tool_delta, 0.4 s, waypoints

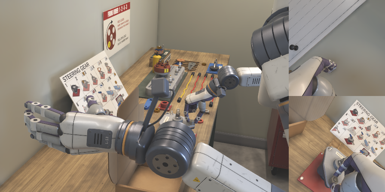R 204 617 1212, -7 100 3, -97 -8 22, 5, tips 14 32 124, 16 59 125, 6 45 63, -10 43 56, -22 42 51. L -145 267 575, -58 -3 82, 81 9 58, 96, tips 15 12 123, 21 -106 124, 4 -106 125, -13 -107 122, -28 -104 102. Base. Camera 725, 1 39 92, 100 -2 0

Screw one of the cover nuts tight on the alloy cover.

R500500500500501510495t505529488i506471486m500500500r500499501l500500500 L500500500 B500500500
